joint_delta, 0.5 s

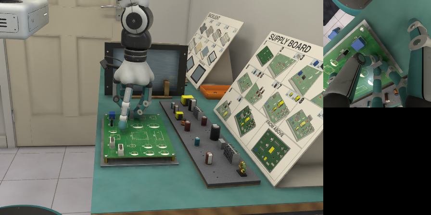R joints 16 36 129 2 16 -18, 437 -106 39, -2 1 -100, 100 0 -2, 7, tips 0 -11 146, 89 -29 145, 6 10 145, -6 10 146, -100 -33 140. Torso joints 745. Base. Camera 366 -926 376, 17 92 -36, 99 -16 7

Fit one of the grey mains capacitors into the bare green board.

R500499502500497500504t500497500i500500500m500501500r500501500l500500500 B500500500
